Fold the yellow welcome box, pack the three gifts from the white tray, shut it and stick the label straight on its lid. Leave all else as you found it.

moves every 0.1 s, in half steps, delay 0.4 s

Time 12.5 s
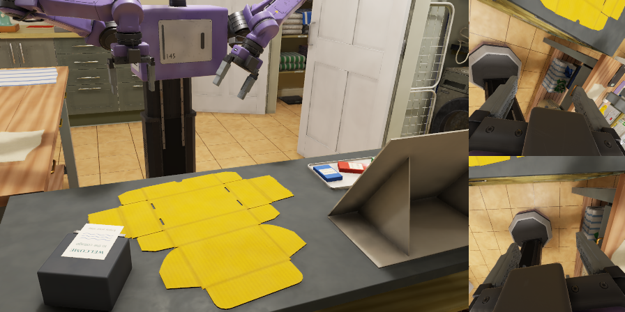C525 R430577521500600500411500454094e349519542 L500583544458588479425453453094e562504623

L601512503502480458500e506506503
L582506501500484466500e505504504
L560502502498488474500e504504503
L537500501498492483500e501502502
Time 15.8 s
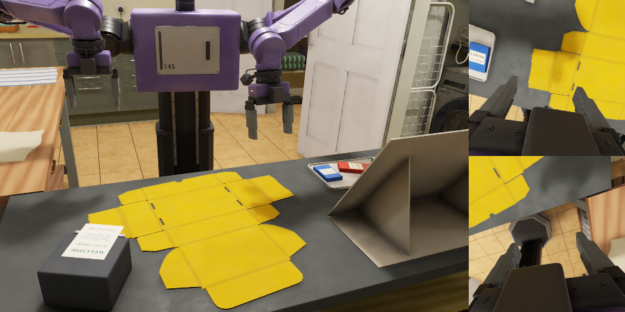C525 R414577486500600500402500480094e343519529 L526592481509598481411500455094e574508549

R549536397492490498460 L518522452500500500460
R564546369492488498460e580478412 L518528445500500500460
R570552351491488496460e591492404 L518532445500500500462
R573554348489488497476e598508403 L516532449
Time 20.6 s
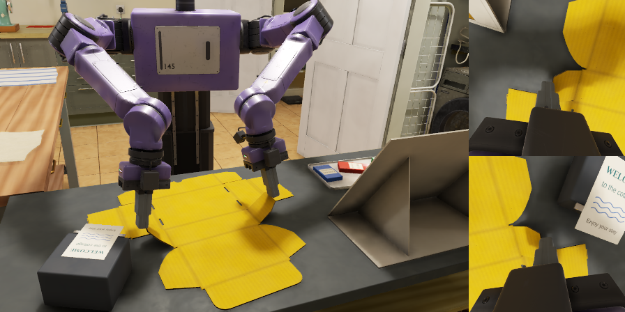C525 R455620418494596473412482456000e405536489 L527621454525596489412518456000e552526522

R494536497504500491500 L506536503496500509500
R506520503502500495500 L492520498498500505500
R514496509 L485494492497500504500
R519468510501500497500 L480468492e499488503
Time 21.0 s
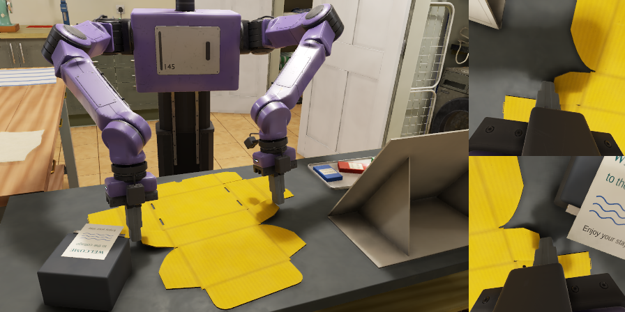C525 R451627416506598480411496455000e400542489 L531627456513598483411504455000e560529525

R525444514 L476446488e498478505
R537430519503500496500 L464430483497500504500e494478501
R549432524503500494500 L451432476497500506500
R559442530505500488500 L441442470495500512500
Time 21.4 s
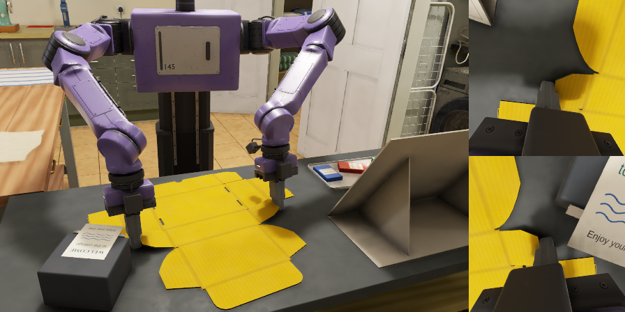C525 R452629416509598481411499455000e400545489 L530629456510598482411501455000e562530526

R566460535508500482500 L432460466492500518500
R572480537512500476500e500506500 L427478464488500524500
R572500537516500471500 L428500463485500531500
R568518534518500466500 L430518467482500534500
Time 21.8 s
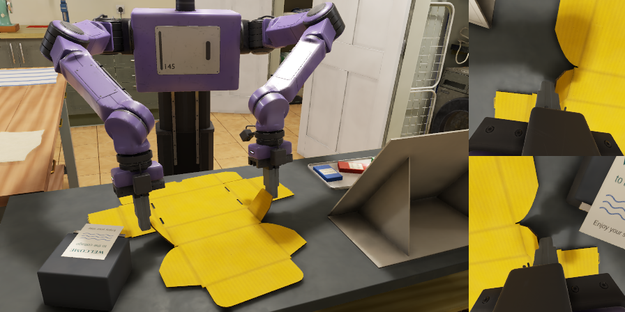C525 R458620419511598482411502455000e399540489 L525620453508598480411498455000e561528526

R562532531520500462500 L438532469481500537500
R553544526520500457500 L447542474479500541500e524556503
R541552521520500457500 L459550479479500541500e531570506
R531558515518500461500 L469558485480500540500
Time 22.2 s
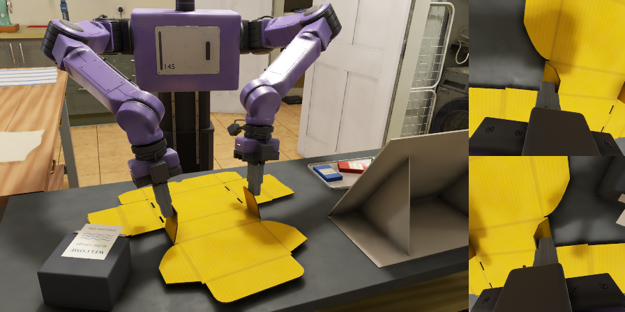C525 R469617425524597489412517456000e400539489 L513617447495596474412483456000e559528525

R521550509514500470500 L481550490485500531500
R512534505508500482500 L491534496490500519500
R500498500501500497500 L501500502498500501500
R489464497492500515500 L510466506508500485500
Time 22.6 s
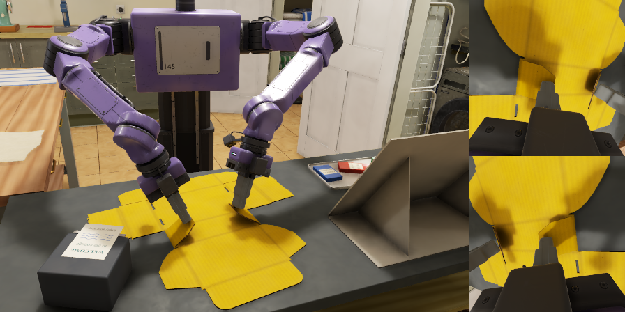C525 R478624429545589500419541459000e399548489 L505624443474590464418460459000e561536524

R476434488486500533500e494428494 L524434512517500468500
R459406479478500544500e498404496 L540406520522500456500e486442496
R437410479480500547500e494410501 L555408539524500456500e489420508
R414430483488500541500e480430504 L570430563525502466500e511430526
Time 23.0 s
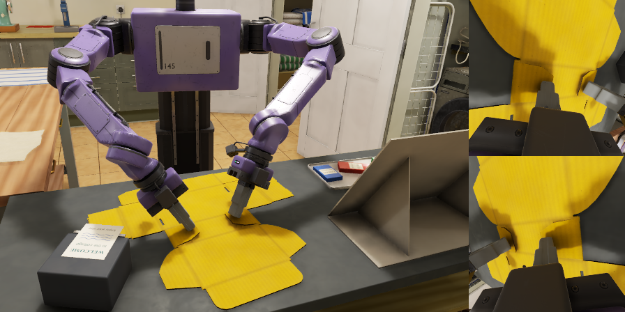C525 R479627430553585503423550461000e399556490 L503628442466585459423450461000e564543526

R388460485497500533500 L583460583524502478500e533438541
R367486489503498528500 L589484600524502485500e554460555
R359504496504498525500 L588504610525502487500e562476560
R359522503506498524500 L584522616525502487500
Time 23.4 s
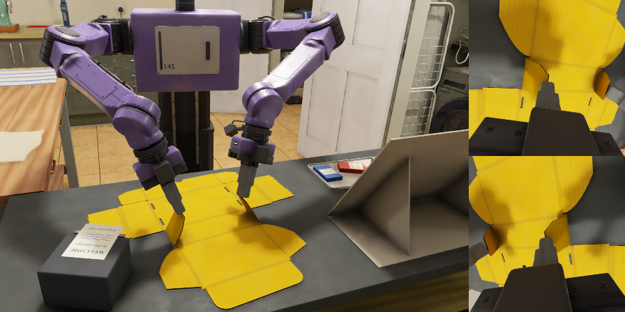C525 R472614427533594494414528457000e398543489 L509615446485594470414472457000e563533526

R360534509506498524500 L579536619526502489500
R363544512506498524500 L577546620524502490500
R371554512506498524500e454512511 L571552612524502490500e544510549
R385562509505498522500e464522508 L564562602522502490500
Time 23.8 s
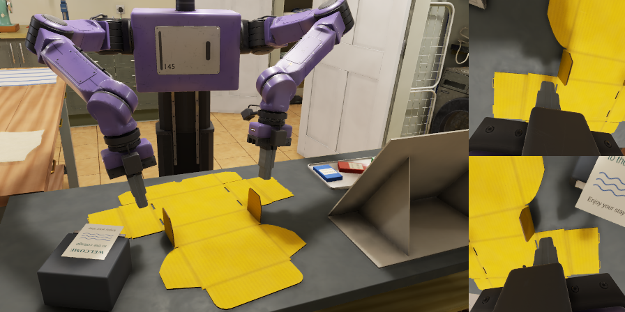C525 R451612425518598495411514456000e390537490 L523612461493598482412485455000e569524533

R412564509505498518500 L549562578519500492500
R444558505 L532558551
R472542503501500506500 L516542526
R489524501 L506524511
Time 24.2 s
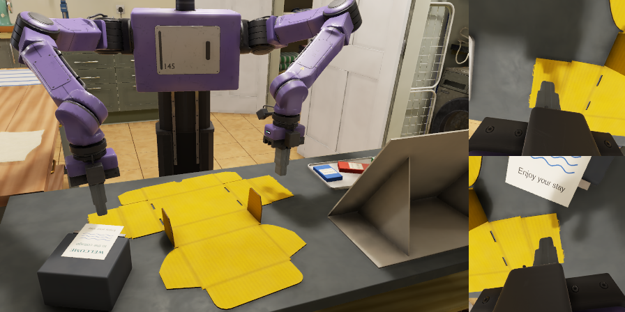C525 R430619427505600498410504456000e381536493 L535619480498600494411496455000e578524542

hold
L501502502
hold
hold
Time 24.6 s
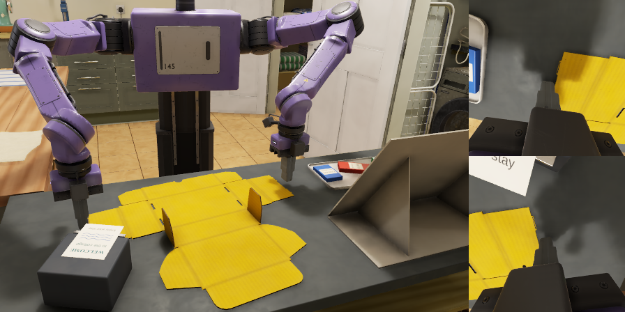C525 R420628428499600500411499455000e378540493 L540628488501600501411501455000e581527545

R502504499 L499506498
R502510499 L497510499
R503516501 L497516499
R503518501 L497516499
R503516501 L497516499
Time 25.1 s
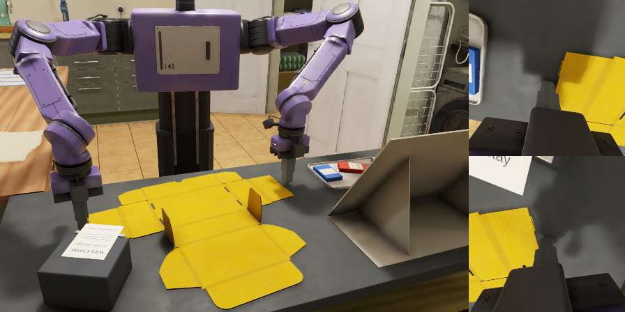C525 R420628428498600499411498455000e378540493 L540628488501600501411501455000e581528545

R503516501 L495516498
R506510503 L494512497
R509506504 L490506494
R515508508 L485508492
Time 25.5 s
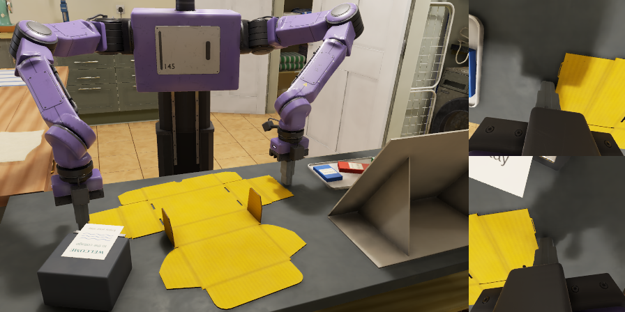C525 R420630428498600499411498455000e379541493 L540630488501600501411501455000e580528544

R517506507 L479506491
R516500505 L481500490e493502490
R511492503 L485492492500500500500e495498496
R511480503499500503500 L486480491503500496500e492492493
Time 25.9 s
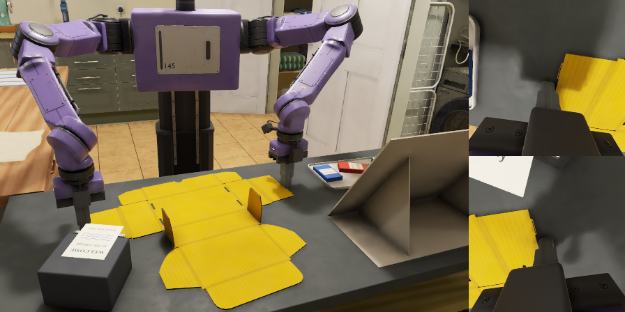C525 R421632428498600499411498455000e380542492 L539632488502600501411502455000e579529542

R514466506496500509500 L485466492504500491500
R522454511492500515500 L480454492506500486500
R529448516490498519500e521458498 L474446489509500479500
R537448519488498524500e532458496 L468446483513500473500
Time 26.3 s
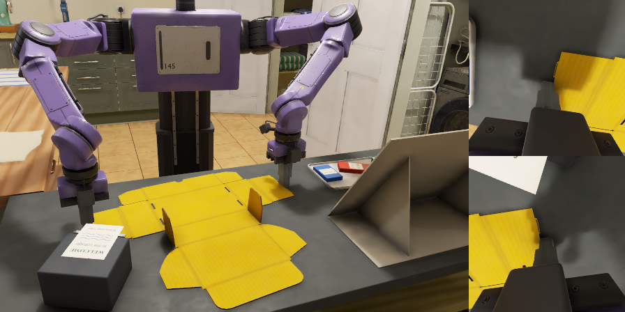C525 R422631429497600499411497455000e380541492 L538632487502600502411503455000e578529541

R540454520487498527500e539458497 L465450480514500472500
R534470516490500519500e532472496 L468466483
R521492509497500506500 L480490488502500495500
R501518497505500488500 L502516499492500511500
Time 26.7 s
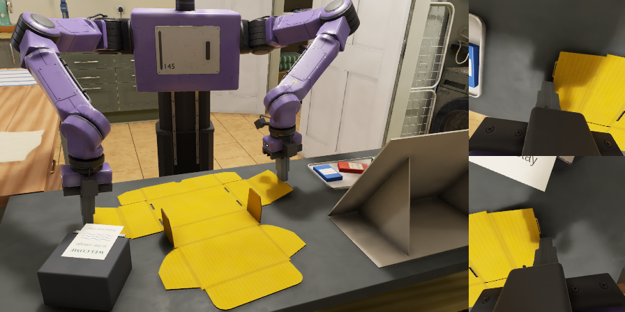C525 R423625429488599494411487456000e382536492 L536626487511599506411512455000e574524538

R485534490512498476500 L517532507487500523500
R474538485515498469500 L526534511485502531500
R469532489515498469500 L525528516485502531500e580534566
R470518516509500475500 L504514534484500522500e565520563
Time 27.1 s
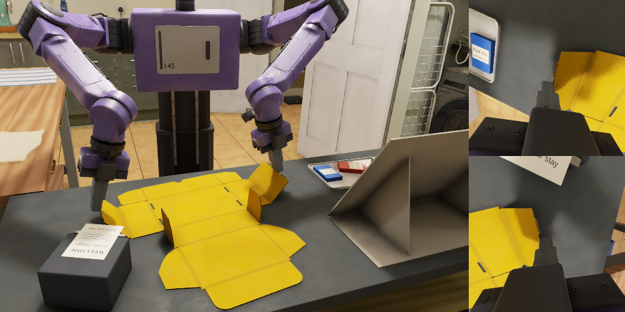C525 R427618432475596488414472457000e387530492 L533618485524596513414527456000e564519531

R468504551500500482500 L478504557485500510500
R471496581492500486500 L453496573485500501500
R476494595489500488500e402480554 L438496576485500497500
R488500597489500488500e415490552 L428500565485500497500
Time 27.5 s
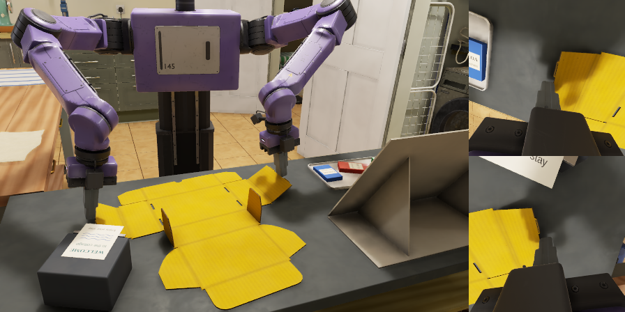C525 R423623430488599494412487455000e381535493 L536623486512599506411513456000e574523538

R507508594490500490500e431496546 L421508551485502497500
R528516587490498490500e459502529 L414516530486502499500
R546520578491498491500e479502516 L414520512486502499500e442498438
R549520558490500490500 L426520497487500498500e444502442
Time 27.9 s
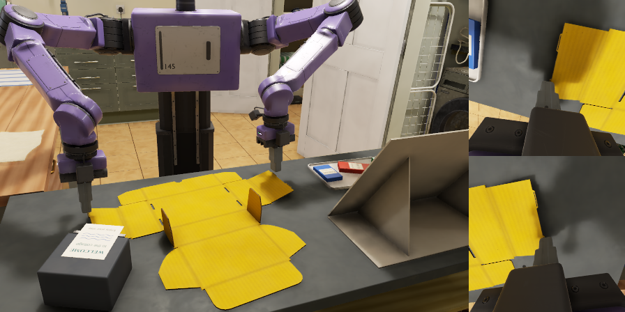C525 R418623442499600491411495455000e364532501 L530623498508600496411505455000e578521544

R545518537490500490500 L443516487487500498500e452508453
R530510518 L467510488490500498500
hold
hold
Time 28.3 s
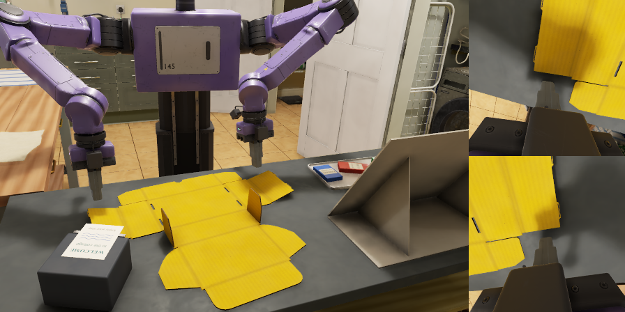C525 R423625455504599485411497455000e358532505 L516626503510599487411503455000e569519536

R501500502
hold
hold
hold
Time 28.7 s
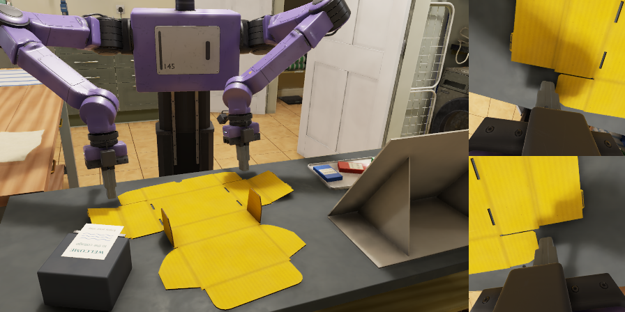C525 R427627459508598481411499455000e358533505 L510627501511598482411502455000e565520532

R500506500 L499506498
R500510500 L499512498
R500516500 L498516496
R500516500 L498516496
R502518499 L498516496
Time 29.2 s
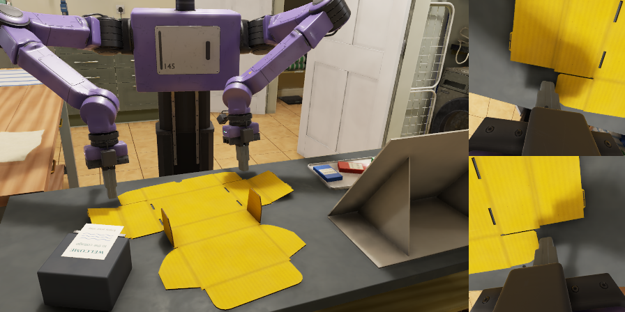C525 R427627459508598481411499455000e358533505 L510627501511598482411502455000e566520532

R503516501 L498516496
R506512503 L494512497
R510506506 L491506496
R514504509500500500500 L485506492
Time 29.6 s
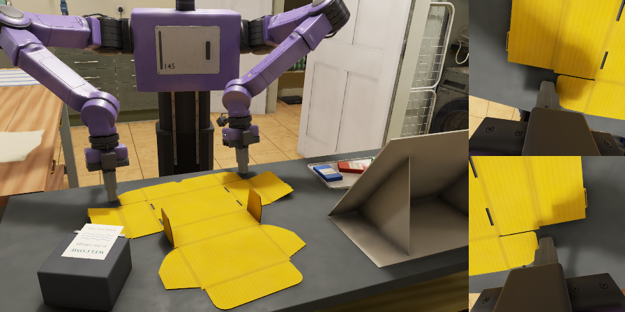C525 R427629459508598481411499455000e359534504 L510629501511598482411502455000e565521531

R515504508 L481504490
R513498507 L479500491
R508492502 L484492491
R509482504498500501500 L485482490500500500500
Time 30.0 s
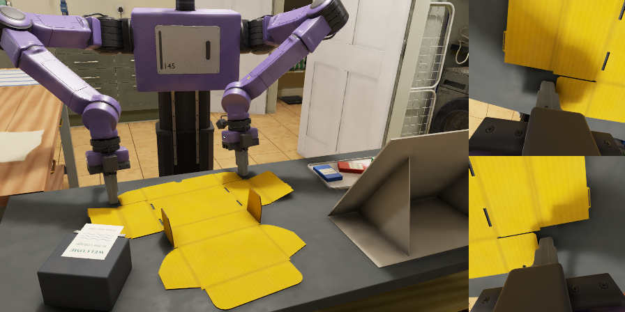C525 R428631459508598481411498455000e360534503 L510631500511598482411502455000e564522530

R513472507496500505500 L488472490502500495500
R517462511494500510500 L485462492504500491500e471478493
R523460513494500514500 L480460492507500487500e462476488
R525460514492500515500 L476458488508500485500e457476487
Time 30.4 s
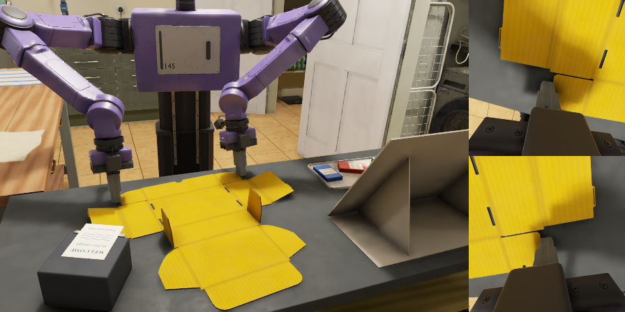C525 R429631460507598480411497455000e361533503 L508631500512598483411503455000e562521529

R528464514493500513500 L472462486506500486500
R524476512 L475474486
R517492507 L484490491
R500512500505500493500 L501510497496500509500
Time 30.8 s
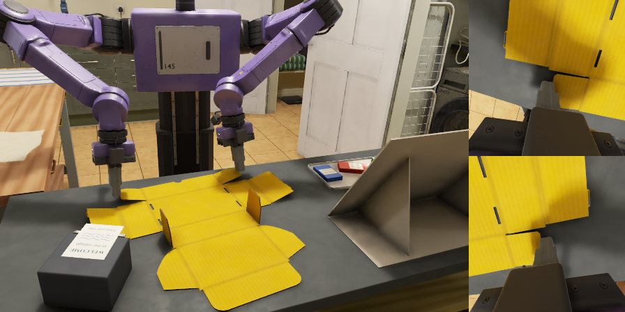C525 R430625460500597477411490456000e363530502 L507626499518597486411510455000e558518528

R487528493509500484500 L514526504491500516500
R477542487512500476500e448544521 L525540509488500524500
R472548486513500473500e444554523 L529546512487500527500
R478548489509500479500 L522546511491500521500
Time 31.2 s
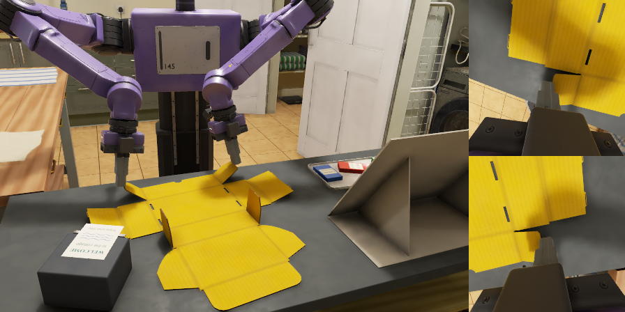C525 R432620462493596473412482456000e368525501 L505620498526596490412519456000e552515526

R487542493 L513542507
R501528502503500494500 L498528501497500506500e510524497
R513510507 L486510494e499514494
R518482508 L482480492
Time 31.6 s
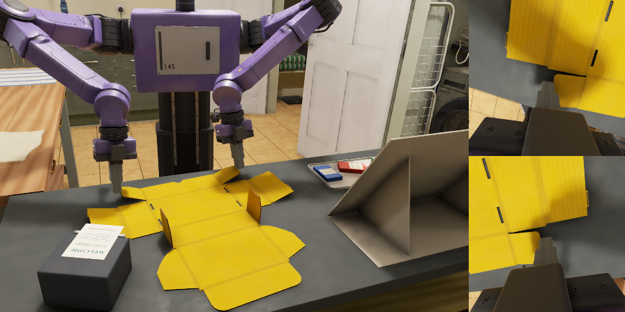C525 R429625460503598478411493455000e362530503 L508626499516598484411507455000e560518529

R522456511501500497500 L478456489499500503500
R529436516 L472436486497500504500
R541430521502498495500 L460430480498500505500e489466508
R554436528504498491500 L446436475496500509500e485476501
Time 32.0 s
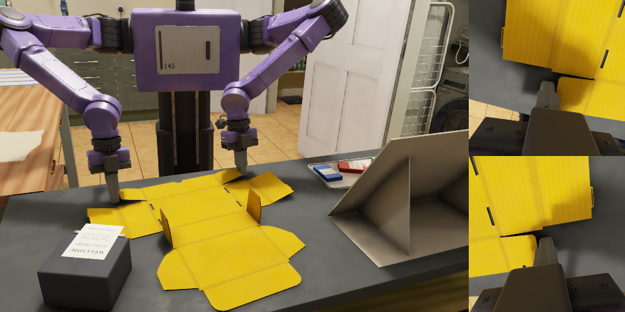C525 R429631460509598481411499455000e360534503 L509631500510598482411501455000e564522530

R564450531509500486500 L436450469493500513500e481488494
R571472535512500480500 L429472465491500521500e485504490
R573490536514500475500 L427490462487500527500e495522487
R571510535516500466500 L431512464484500534500
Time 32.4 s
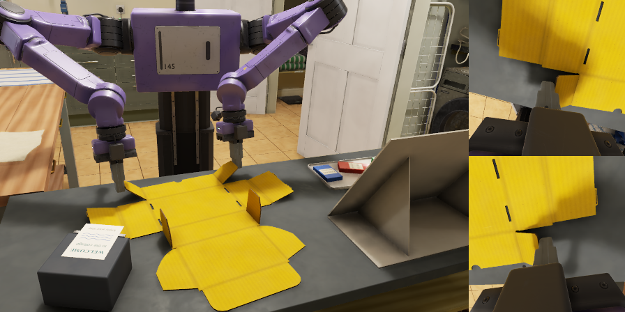C525 R433622462510598481410501455000e360530504 L505623498508598481411499455000e562517531

R566526535519500463500 L434526465481500537500
R556538529521500459500 L444538471479500541500
R547548525520500457500e480566501 L451546476477500542500
R534554518519500458500e480574506 L464554483479500541500
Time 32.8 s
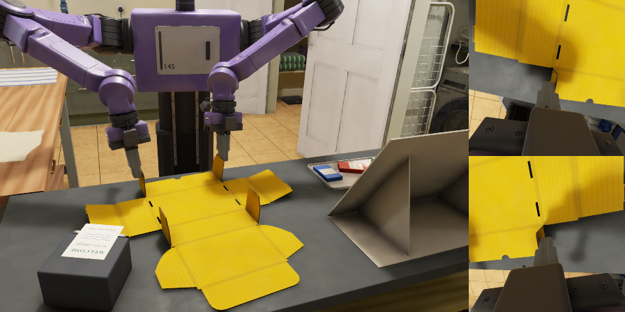C525 R445616468521597488411514456000e362529503 L492616491497597476411486456000e560518529

R525556514517500464500 L474556489481500537500
R514542506512500476500 L486544494
R505518502505500488500 L495518498
R494480497495500507500 L507480505503500494500
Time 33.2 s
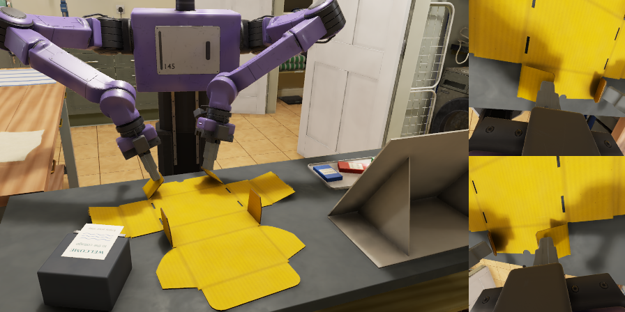C525 R454622473542591499417538459000e360539502 L483622486477591465417462458000e564529527

R484448491487500523500 L516450509513500477500
R468416483480500538500e508422502 L534420516520500460500
R463406477476496544500e514418501 L544406524522500452520
R494424472474468536500e539440484 L540424528519500456500
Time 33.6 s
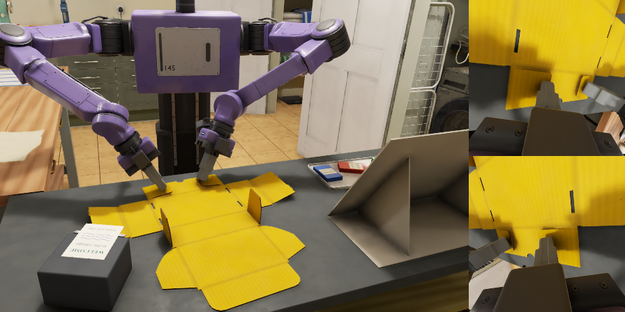C525 R457628474554584504423551461000e359544503 L481628485465584459423449461000e568537529

R538456466475434525540e564476463 L531452529513500466500
R579480460478408514540e586504449 L522476524508500473500
R596494460481396508540e596522446 L519488519504500478500
R599502461482392505532e601530451 L516492521502498478500
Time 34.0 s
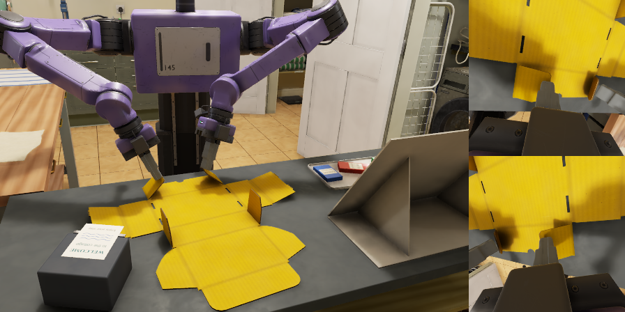C525 R453618472540592497417535457000e360535504 L484618487479592466416465458002e563522529

R595512470481392503500e604540456 L510494524502498478500
R586532479481392503500e603552463 L507496526501498477500
R578554485481392503500e594566472 L504500525502500478500
R567576494481392503500 L503506523501500481500
